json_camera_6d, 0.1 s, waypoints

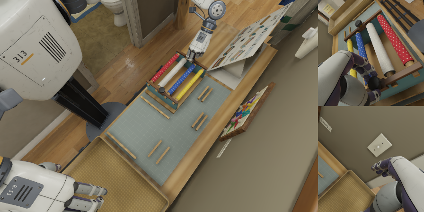R -172 160 333, 2 37 93, 90 41 -18, 96, tips 15 -12 123, 21 106 124, 4 106 125, -13 107 122, -28 104 102. L 175 -257 812, 3 37 93, 58 -76 29, 21, tips 16 -29 124, 24 -66 125, 6 -64 125, -10 -43 55, -22 -42 51. Base. Camera 802, -2 -37 -93
{"right": {"position": [-0.172, 0.160, 0.333], "rotation": [0.444, -0.836, 0.323, 0.896, 0.407, -0.177], "gripper": 0.096, "thumb": [0.015, -0.012, 0.123], "index": [0.021, 0.106, 0.124], "middle": [0.004, 0.106, 0.125], "ring": [-0.013, 0.107, 0.122], "little": [-0.028, 0.104, 0.102]}, "left": {"position": [0.175, -0.257, 0.812], "rotation": [-0.817, -0.525, 0.237, 0.576, -0.764, 0.291], "gripper": 0.021, "thumb": [0.016, -0.029, 0.124], "index": [0.024, -0.066, 0.125], "middle": [0.006, -0.064, 0.125], "ring": [-0.010, -0.043, 0.055], "little": [-0.022, -0.042, 0.051]}, "base": [0.000, 0.000, 0.000]}

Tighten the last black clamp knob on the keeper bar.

{"right": {"position": [-0.172, 0.160, 0.333], "rotation": [0.444, -0.836, 0.322, 0.896, 0.407, -0.177], "gripper": 0.096, "thumb": [0.015, -0.012, 0.123], "index": [0.021, 0.106, 0.124], "middle": [0.004, 0.106, 0.125], "ring": [-0.013, 0.107, 0.122], "little": [-0.028, 0.104, 0.102]}, "left": {"position": [0.173, -0.256, 0.812], "rotation": [-0.405, -0.847, 0.343, 0.914, -0.383, 0.134], "gripper": 0.008, "thumb": [0.016, -0.046, 0.119], "index": [0.023, -0.060, 0.124], "middle": [0.006, -0.056, 0.122], "ring": [-0.010, -0.043, 0.056], "little": [-0.022, -0.042, 0.050]}, "base": [0.000, -0.001, -0.001]}
